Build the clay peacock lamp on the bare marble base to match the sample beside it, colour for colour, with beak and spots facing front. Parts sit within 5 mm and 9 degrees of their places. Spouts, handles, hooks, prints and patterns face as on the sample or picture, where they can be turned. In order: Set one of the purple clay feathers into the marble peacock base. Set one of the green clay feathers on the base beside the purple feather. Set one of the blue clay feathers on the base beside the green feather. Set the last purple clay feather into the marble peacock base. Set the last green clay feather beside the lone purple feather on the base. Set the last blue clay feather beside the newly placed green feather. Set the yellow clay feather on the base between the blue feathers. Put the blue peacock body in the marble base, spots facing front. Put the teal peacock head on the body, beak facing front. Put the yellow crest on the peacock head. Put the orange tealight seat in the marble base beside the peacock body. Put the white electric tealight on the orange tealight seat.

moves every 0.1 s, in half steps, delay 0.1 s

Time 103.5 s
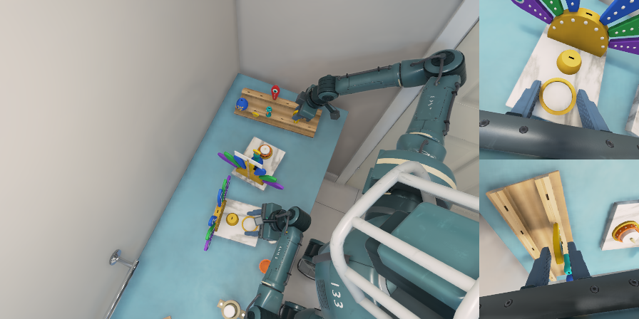C569 R542771406467593514462501407027e621679380 L497787309433574509513499599056e506744234

R497500500500500500473
hold
R499502501
hold
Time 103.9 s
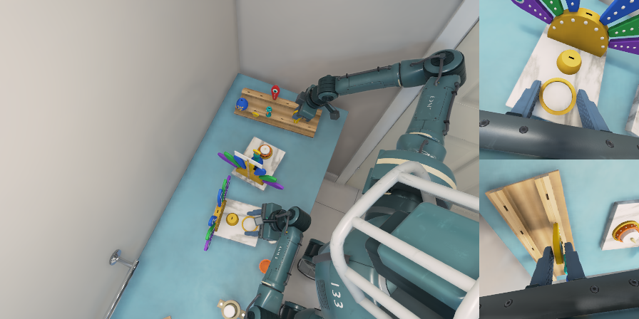C569 R542771406466593515462501407010e620679380 L497787309433574509513499599056e506744234

hold
hold
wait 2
R499490501
R499474501
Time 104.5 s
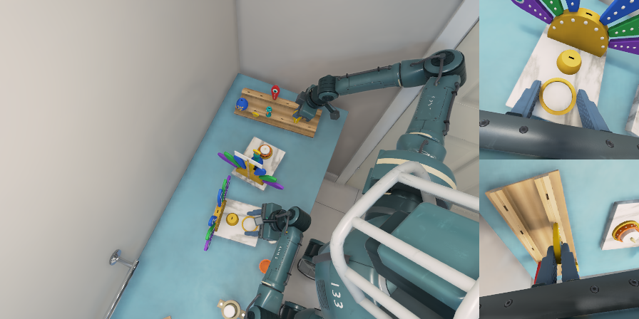C569 R542771406466593514462501407008e621679380 L497787309433574509513499599056e506744234

R497458503
R496448499501498499500
R486444477504490498500
R476446452504480498500
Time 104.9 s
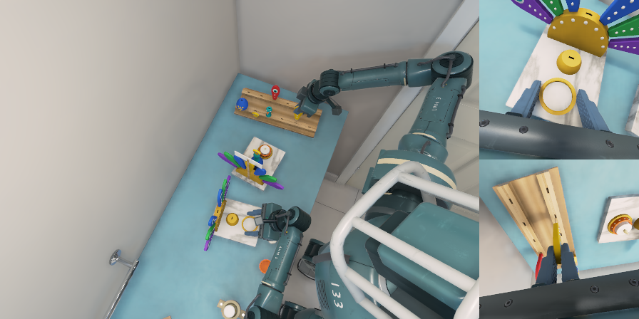C569 R542762405467593515463501407008e624679378 L497787309433574509513499599056e506744234

R470448435507472498500e505504494
R465450422508466497500e497506500
R463452415508464497500e488504508
R463454413507462495500
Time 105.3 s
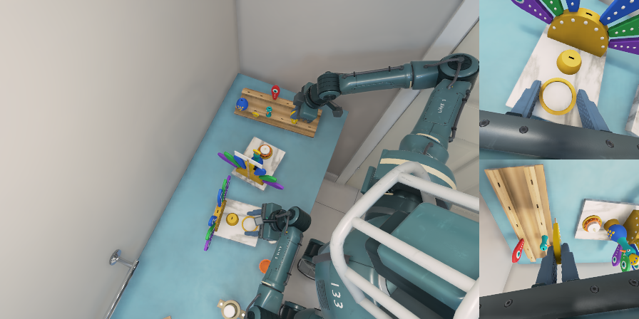C569 R536750391466593513482507402008e626679377 L497787309433574509513499599056e506744234

R463460413504462496500
R463468413501462496500
R464476411500462494500
R466482410498464493500
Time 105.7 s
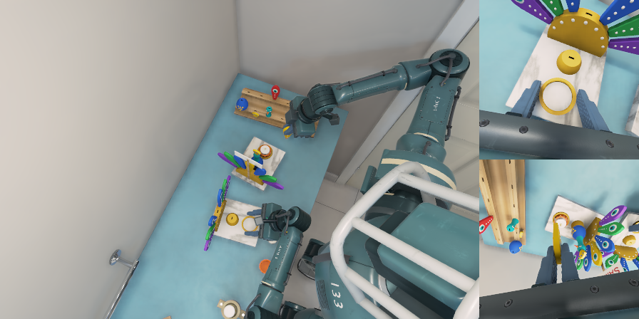C569 R527741371466594507511511401008e619679381 L497787309433574509513499599056e506744234

R467490408495464493500
R467494408494464492500
R467496408492464490500e406488520 Le501502493
R464498411492464490500e402484516
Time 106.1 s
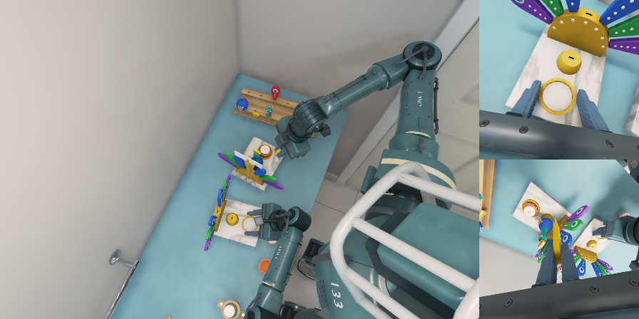C569 R519738348472596494542506409008e597677388 L497787309433574509513499599056e506744234

R458500419493464493500
R451504426493464496500
R440510438494462497500
R429516447493462499500
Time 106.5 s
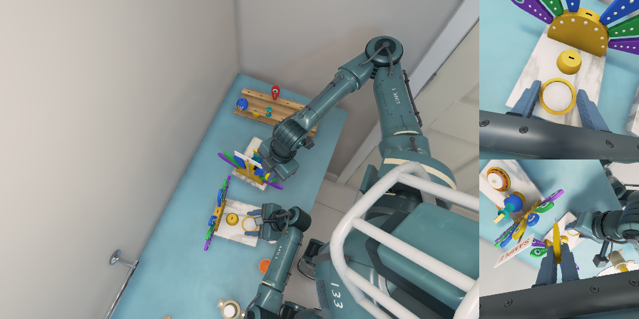C569 R509738330479596482566500425008e574676388 L497787309433574509513499599056e506744234

R420522457493464502500
R412526466494464503500
R408528471493464505500e418516469
R407530475493464505500e422514464
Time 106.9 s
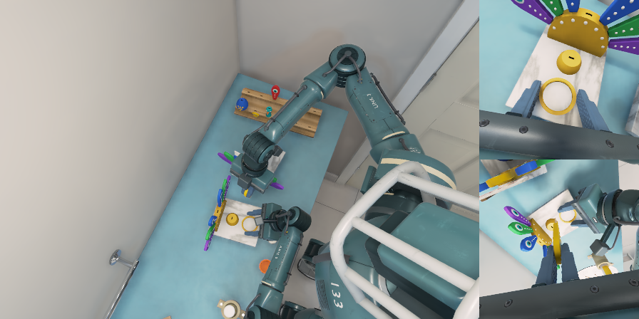C569 R494742321484595474582498443008e558679384 L497787309433573509513499599056e506744234

R411530479495466506500
R423530481495470506500
R448530488496480504500
R474526496499492501500
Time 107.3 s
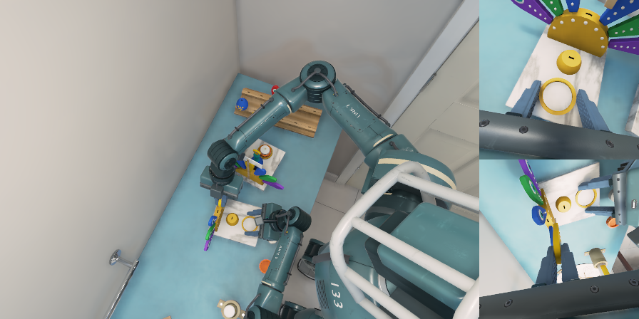C569 R475748316489594466594499467008e542683376 L497787309433573509513499599056e506744234

R492516500500498500500
R497506503
hold
hold
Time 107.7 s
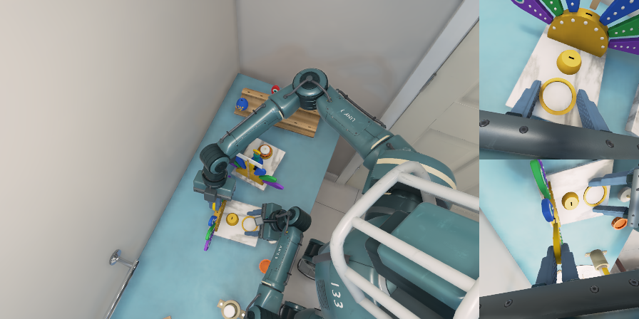C569 R472752315490593466596500471008e539686374 L497787309433574509513499599056e506744234

R496508502501500501500
R493514502500500503500
R494516500
R499516501
R499518501
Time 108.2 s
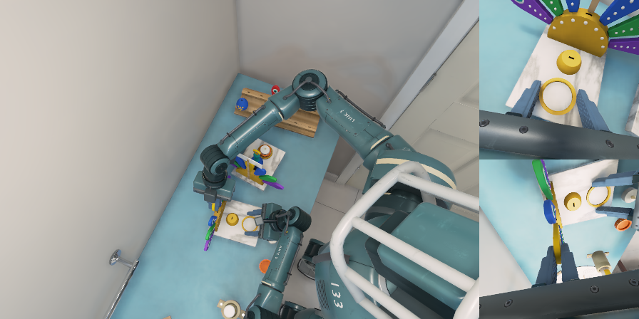C569 R471754315488593466596501471008e539687373 L497787309433574509513499599056e506744234

R497520500
R497526500
R499530501
R499532501
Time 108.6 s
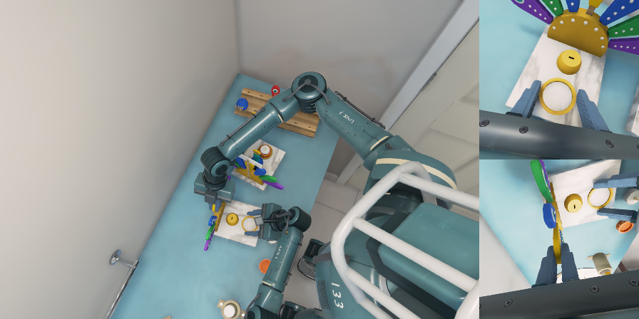C569 R471757315488593466596501471008e539689373 L497787309433574509513499599056e506744234

R497528500
R497522500
hold
R499522501
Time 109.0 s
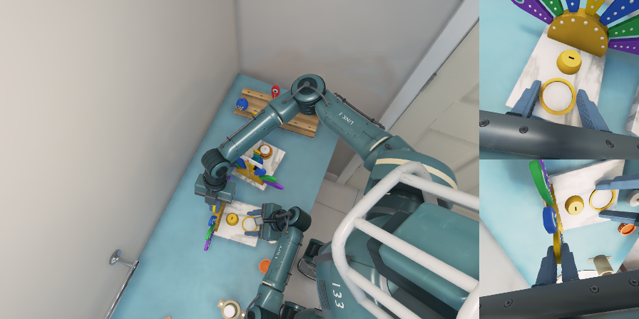C569 R471759315488593466596501471008e539690372 L497787309433574509513499599056e506743234

hold
R499520501
R499516501 L498520493
R499512501 L498512496
R499506501 L498504496
R499502501500500500519 L500496497498500496521
L499494499
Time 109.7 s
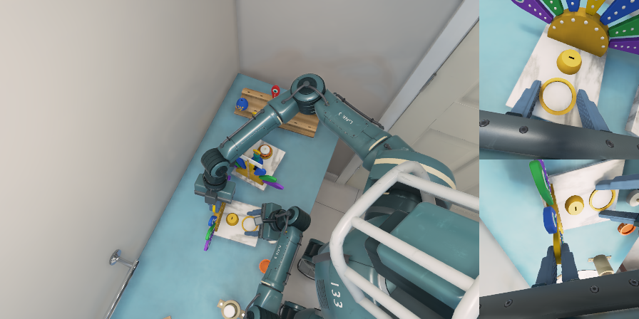C569 R471759315489593465596501471008e539690373 L497787309434575509513499599056e506744234

hold
hold
hold
hold
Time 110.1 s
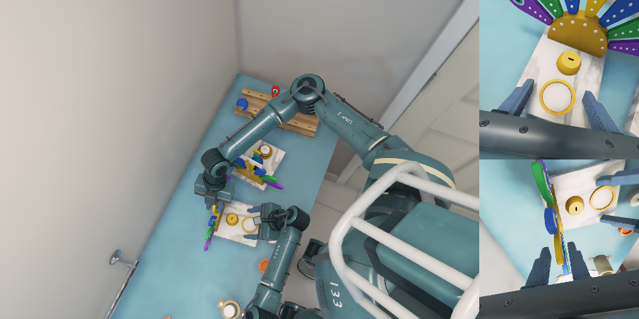C569 R471759315489593466596501471027e539690373 L496786308435575509513500599077e506743234

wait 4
R501500499 L500504500
hold
hold
hold
R501488501 L503492500
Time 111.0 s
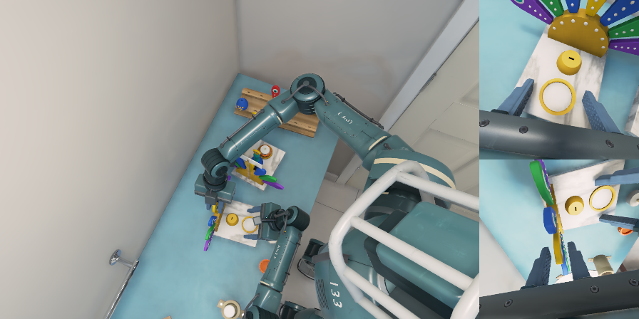C569 R471759315489593466596501471027e539690373 L497787308435575508513500599077e506743234

R502472507e505480507 L507478498
R501452514501504501500e511470512 L515460495499500499500
R501444523501510501528e513466515 L523450486498502496487
R497462533503520500500 L528466460495510487500
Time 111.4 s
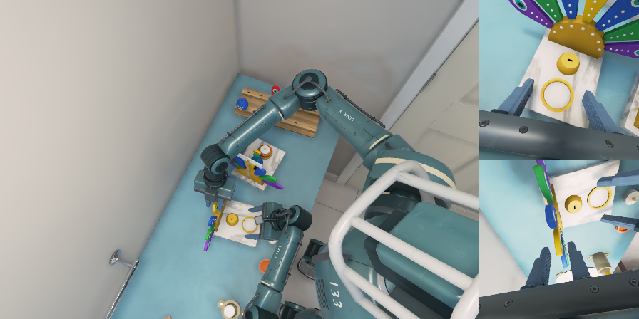C569 R471753317488593466595501469027e540686374 L498782308435576508513500599077e505743234

R494488543503530500500 L528490433492516479500
R490500547503536503500 L527502422492520476500
R491502549503538503500 L529508421492522476500
R491500549504538501500 L529508421492522476500
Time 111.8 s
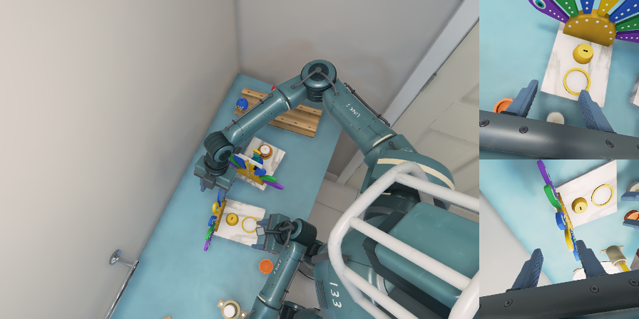C569 R470748326480594471587503450055e545683378 L504777295447584511524502597064e501745223

R491502549504536501500 L529508421493522478500
R491502549504536501500 L526510429495520479500
R493500550504536501500 L520514442495518482500
R493502550503536503500 L511520464497510489500
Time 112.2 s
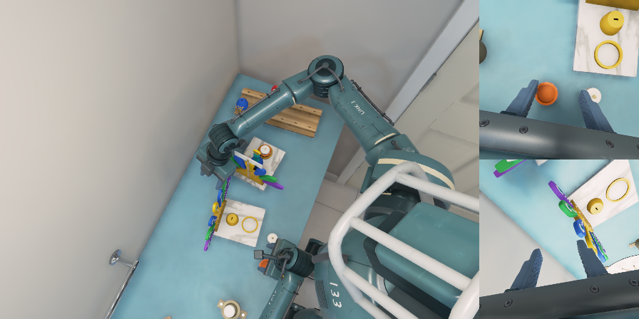C569 R468748336473594480569505428055e549682380 L510779278464592515540501592064e498745205

R495504550503536503500e513494506 L503522484498504496500
R500504548504536501500e513490506 L500514497
R500504548503538500500e513492506
R502508548501538501500
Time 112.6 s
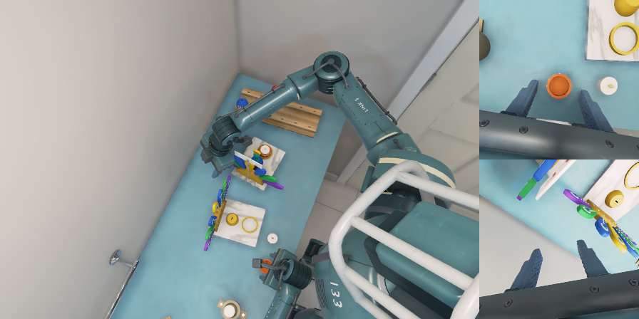C569 R468749349467594493543508410055e553680382 L512783274469594515545500589064e497743198

R505508548501536501500
R509508546501536499500
R511510548501536499500
R512512546500536500500
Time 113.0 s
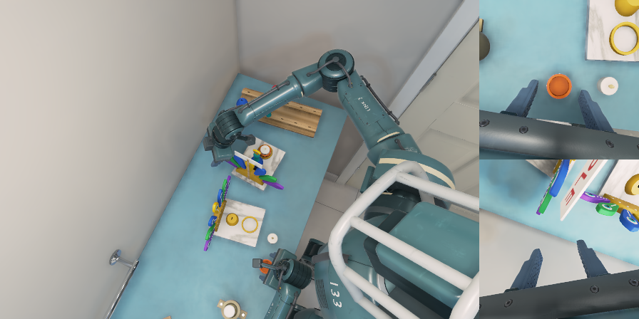C569 R469750359467594503516508402055e556681383 L512783274469594515545500589064e497744198

R515512546500536500500
R515512546501536499500
R515512546500536497500
R515512546499538499500e510496504
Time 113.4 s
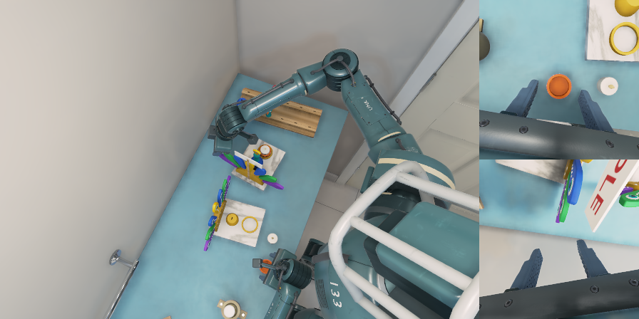C569 R472753369469594511492508401055e559682384 L512783274469594515545500589064e497744198

R517512547500538500500
R516512544500536500500
R516514544500536500500
R515512546500536503500
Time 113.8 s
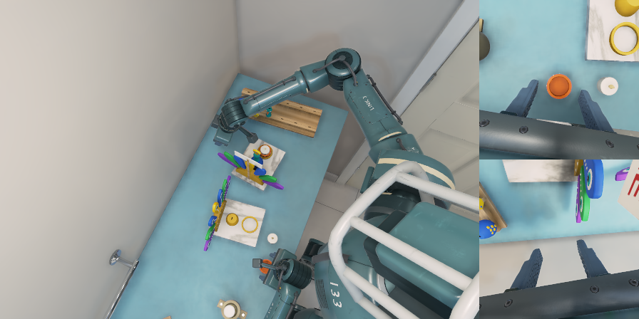C569 R476755379473595518464507407055e561682385 L512783274469594515545500589064e497744198

R516512544500536503500
R518512546500536503500
R515512546500536503500
R516512544500536503500
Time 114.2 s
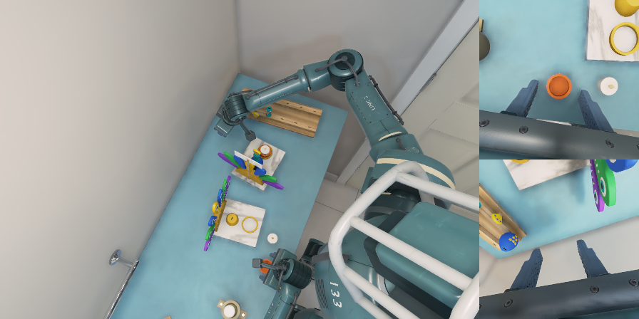C569 R480758389478594525440506421055e563683385 L512783274469594515545500589064e497744198

R516512544500536503500
R516512544502536504500e500498500
R516512544502536504500
R516510544502536504500
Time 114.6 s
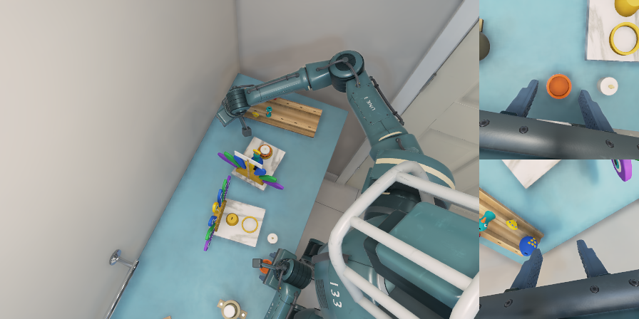C569 R484761400484594531418504443055e563684386 L512783274469594515545500589064e497743198

R516512544502536504500
R516512544500536506500
R516512544499536504500
R516510544500536503500
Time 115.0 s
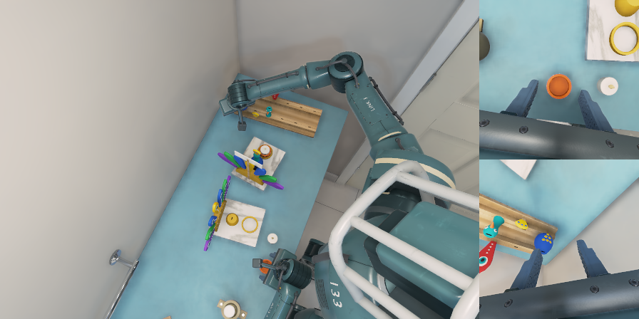C569 R487764409489593534406502465055e564686385 L512783274469594515545500589064e497743198

R515510543500536503500
R513512542500534503500
R512512538499528501500
R507516525499518501500
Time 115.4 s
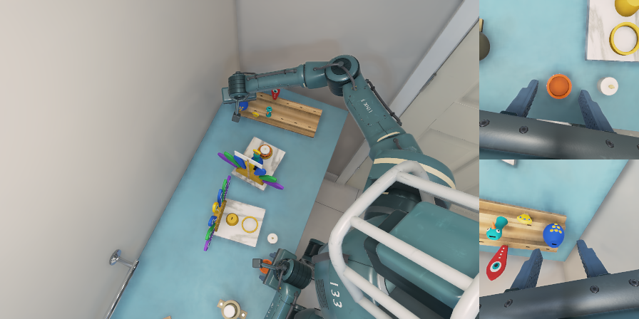C569 R491766419497593536400499492055e562688385 L512783274469594515545500589064e497743198

R502520515500508500500
R500514506
R500506500500500500500
hold
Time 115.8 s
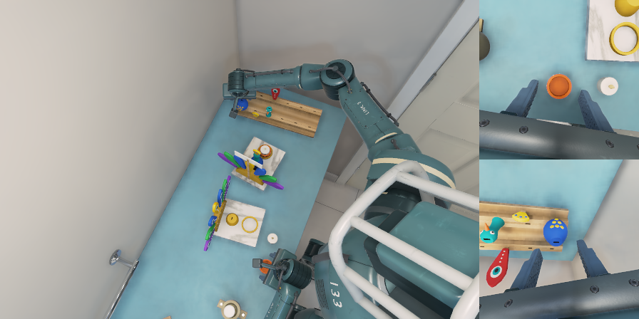C569 R492770423500594535400499501055e559691383 L512783274469594515545500589064e497743198

R500500500
hold
R503508500
R504518501
R504530504
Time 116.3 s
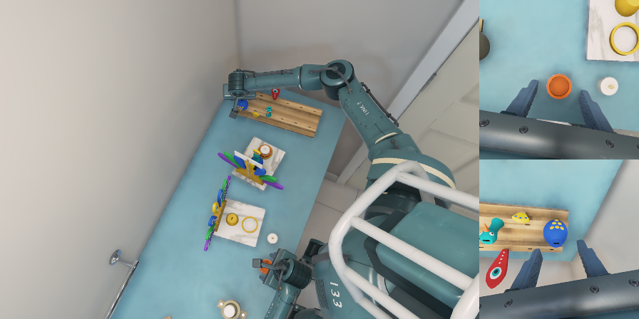C569 R492770423499594535400499501055e559691383 L512783274469594515545500589064e497743198

R502540504
R502544504
R500540506e482516490
R500532506
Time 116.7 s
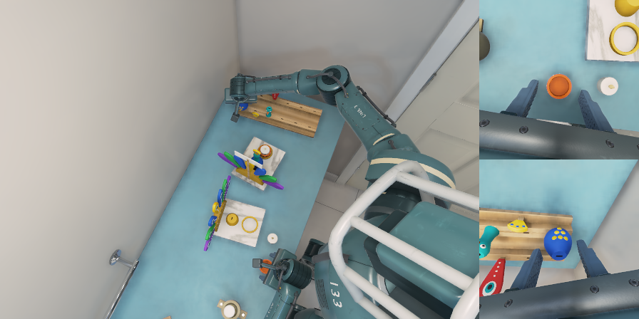C569 R493778424500594535400499501055e557695382 L512783274469594515545500589064e497743198

R500522506
hold
R500502500
R500500500500500500460
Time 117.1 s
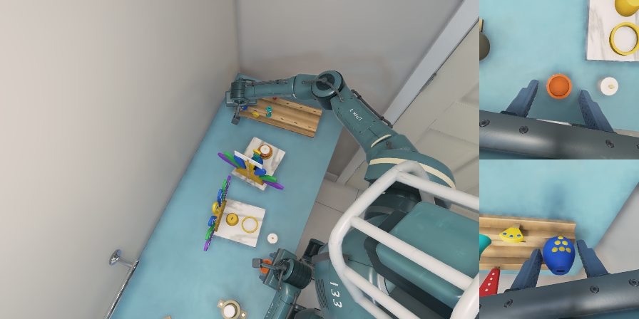C569 R493784424499594535400499501055e555698380 L512783274469594515545500589064e497743198

R499500501500500500460
R500500500500500500460
R500500500500500500490
R500500500500500500490
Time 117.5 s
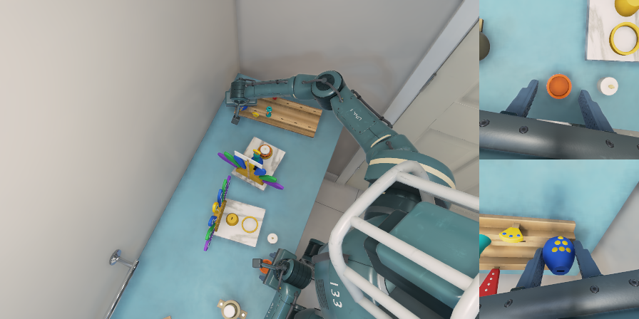C569 R493784425499594535400499501044e555698380 L512783274469594515545500589064e497743198

R500500500500500500490
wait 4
R500486500
R500472500
R500456500
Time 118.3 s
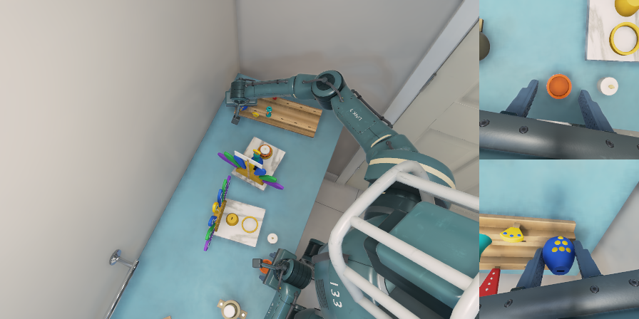C569 R493783425499594535400499501044e555697380 L512783274469594515545500589064e497743198

R500446497
R498436482501492501500
R497432459501482501500
R500434435500474503500e546458520
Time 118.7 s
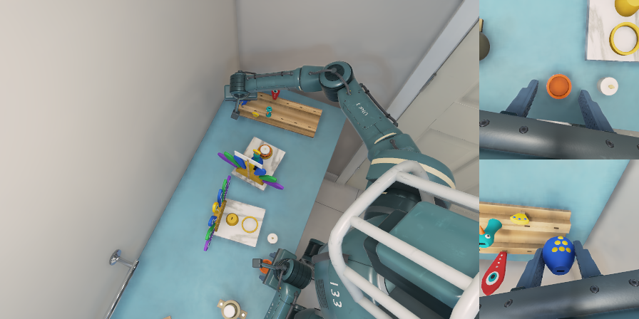C569 R493771423498593536400498498044e560691384 L512783274469594515545500589064e497743198

R504440418499468501500e546462518
R508444410499466499500e540470512
R508446408497468497500
R507444406497468497500
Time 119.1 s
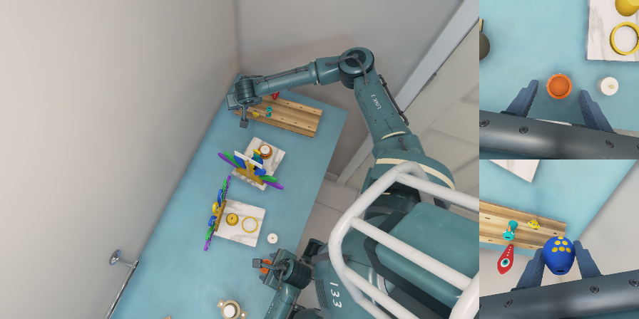C569 R493756403488593534404497473044e572682388 L512783274469594515545500589064e497743198

R507446406497466497500
R507446406496466499500
R507446406496468499500
R507446406499468499500e499478499
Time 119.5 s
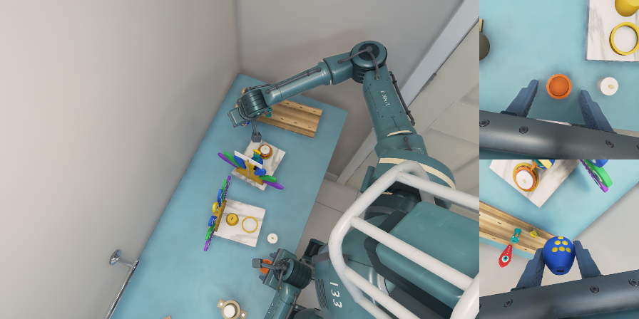C569 R494745385482594529412498452044e576679388 L512783274469594515545500589064e497743198

R507446406499466499500e493476499 Le503500497
R507448406497466497500e484476497
R507454406497466497500
R501468406499464499500
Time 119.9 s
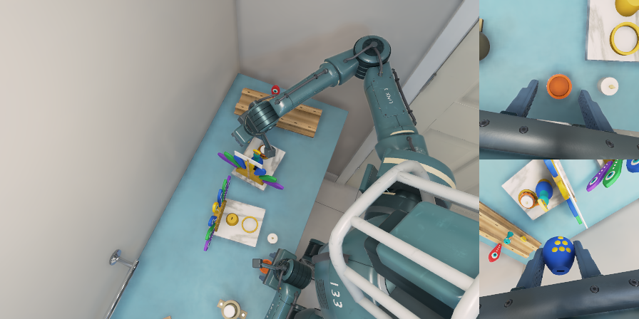C569 R496733364476594522427498432044e574674388 L512783274469594515545500589064e497744198

R497488408499464499500
R490518413499462499500
R483546420499462501500
R477568430500464503500
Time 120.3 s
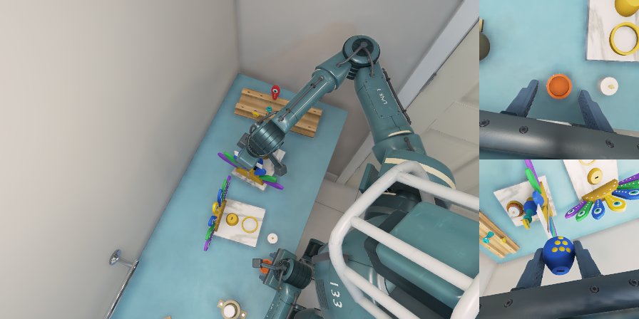C569 R494732342471595513452498412044e563675386 L512783274469594515545500589064e497744198

R473580438500466503500e447530479
R473584440500468503500
R473584440501468501500
R474586442501468501500
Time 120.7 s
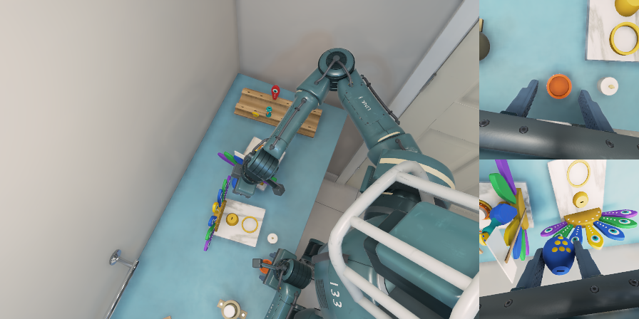C569 R489747329467594507473498404044e554680382 L512783274469594515545500589064e497744198

R473586443500468503500
R475582447500470503500
R478574456500474503500e464536468
R487554472501484501500
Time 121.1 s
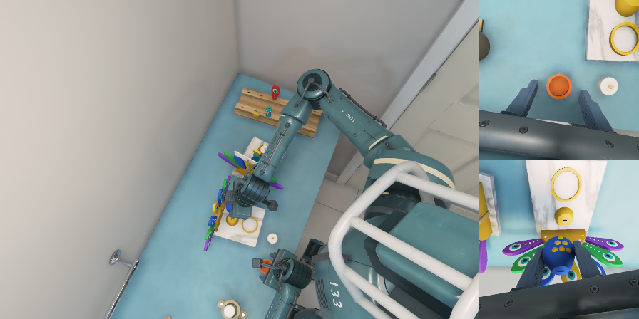C569 R483766317465594500497499400044e543692375 L512783274469594515545500589064e497744198

R495534487501494501500
R500516497
hold
hold
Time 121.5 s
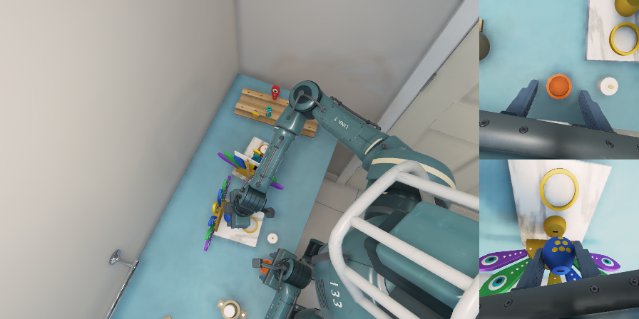C569 R482775313464593498505500400044e540696372 L512783274469594515545500589064e497743198

hold
hold
hold
R499498501
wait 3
R501508501500498500500
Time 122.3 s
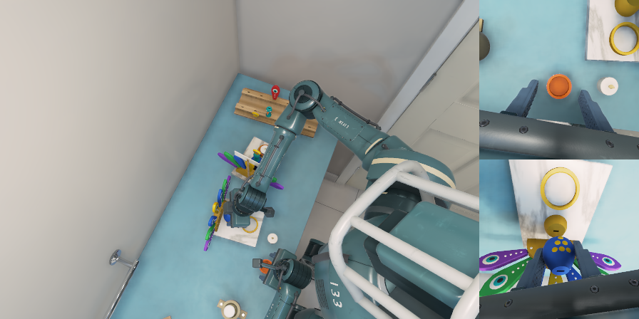C569 R481775313464593498505500400044e540696372 L512783274469594515545500589064e497743198

R504518501
R503520500
R500516500
R500516500
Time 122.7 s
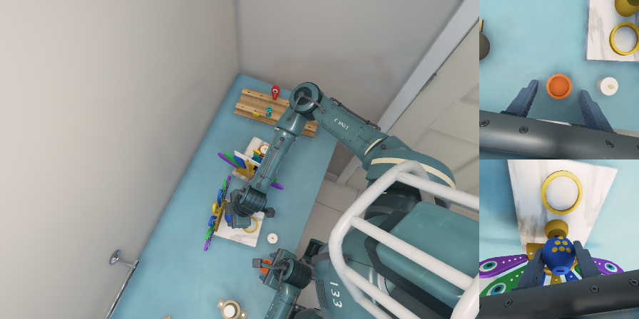C569 R482779313465593498506500400044e540698371 L512783274469594515545500589064e497743198

R500518500
R500522500
R500522500
R500514500
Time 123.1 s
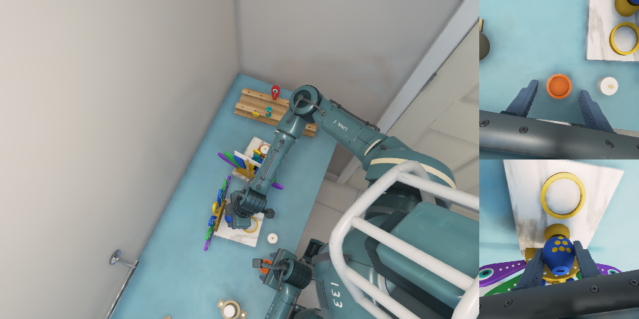C569 R482782313464593498506500400044e540699371 L512783274469594515545500589064e497743198

hold
hold
R500510500499500499511
hold
hold
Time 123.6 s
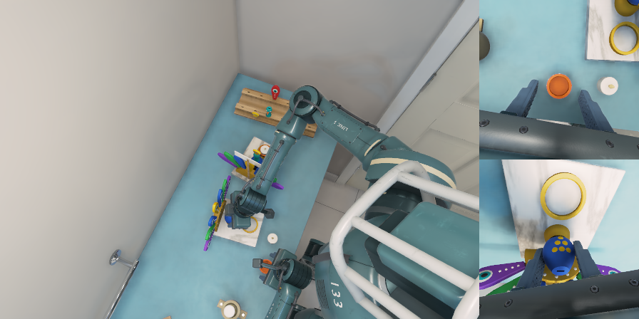C569 R482783313465593497506499400048e540700371 L512783274469594515545500589064e497743198

hold
R501498499
hold
hold
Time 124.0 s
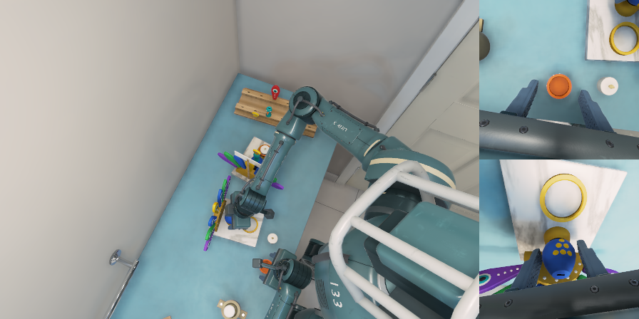C569 R482783313465594497506499400055e540701370 L512783274469594515545500589064e497743198

R503486500
R506470500
R509448502e502466513
R512428508500504500485
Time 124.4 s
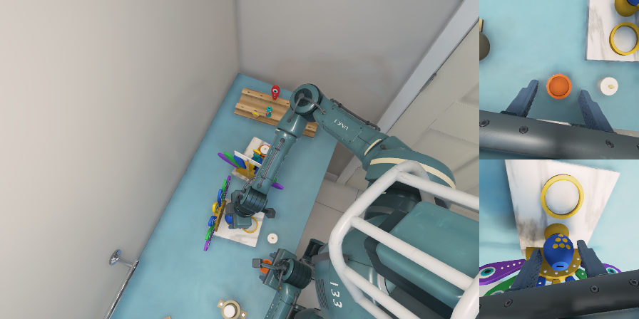C569 R483779313465594497506499400055e541699371 L512783274469594515545500589064e497743198

R517420523500516500500
R516420539499526499500
R514424547497534497500
R514426550497538497500e534460525
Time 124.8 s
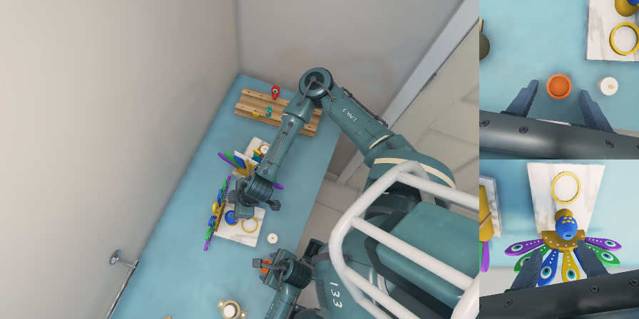C569 R486759320465594502488498401054e547688378 L512783274469594515545500589064e497743198

R515426552497538497500e535456524
R515428552497536500500e536460519
R515428552497536500500
R515432552497538497500
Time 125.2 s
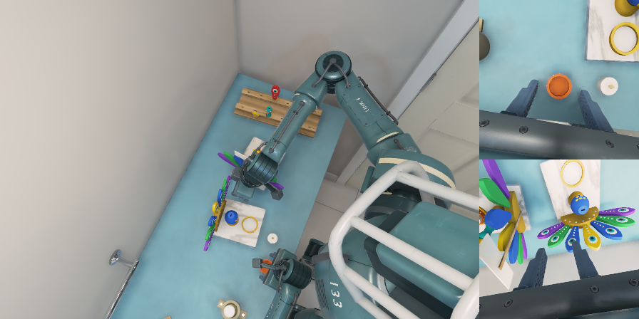C569 R490744330467594508463495407040e554681382 L512783274469594515545500589064e497743198

R515442554497538497500
R517452556499536499500
R519466560500538500500
R519482563500538500500
